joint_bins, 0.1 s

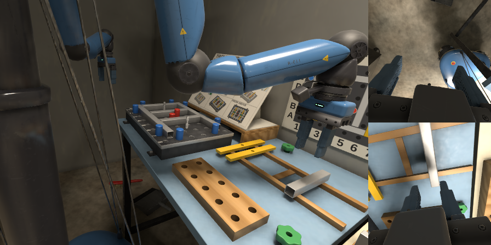R joints 55 6 104 0 -110 -32, 298 -532 135, 0 1 -100, -40 -92 -1, 37. L joints 35 13 94 0 -107 -35, 433 463 132, 0 0 -100, 0 -100 0, 94. Torso joints 832. Base. Camera -244 -519 331, 78 52 -34, 58 -81 9

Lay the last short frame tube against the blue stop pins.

128 128 127 128 129 128 100 128 128 128 128 128 128 255 128 128 128 128
